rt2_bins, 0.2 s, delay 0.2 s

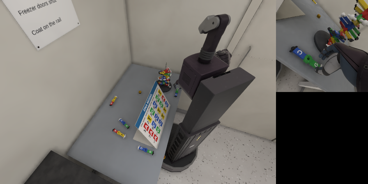R 314 -138 800, 0 0 -100, 71 71 0, 30, tips 12 18 104, 19 60 105, 5 61 105, -8 34 56, -18 33 50. Base. Camera -345 513 1752, 62 -22 -76, -38 -92 -5

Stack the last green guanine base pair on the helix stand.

0 128 128 123 128 128 128 159 128 128 128 128 128 128 128 128 128 128 128 128 128 128 128 128 128 128
